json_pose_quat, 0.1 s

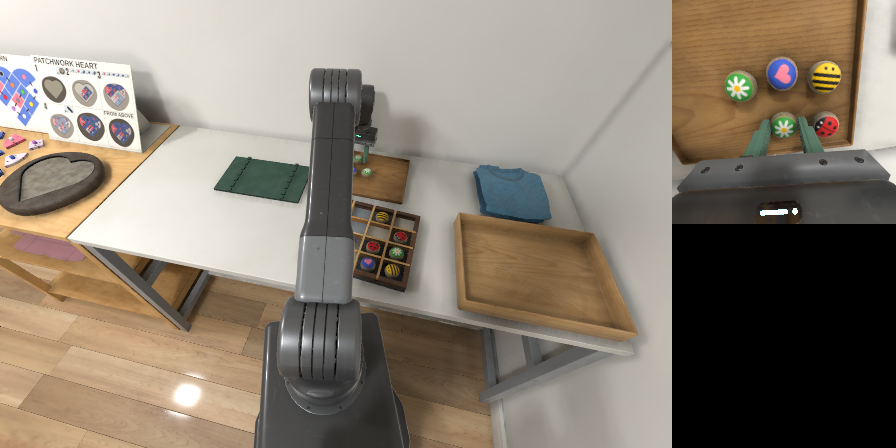R 762 -173 847, 0 0 -100, 41 91 0, 39. Base. Camera -90 -8 1513, 63 -6 -77, -10 -100 0
{"arm": {"position": [0.762, -0.173, 0.847], "rotation": [0.002, -0.211, -0.978, -0.002], "gripper": 0.039}, "base": [0.000, 0.000, 0.000]}

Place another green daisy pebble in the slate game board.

{"arm": {"position": [0.752, -0.173, 0.872], "rotation": [-0.002, -0.211, -0.978, -0.002], "gripper": 0.036}}
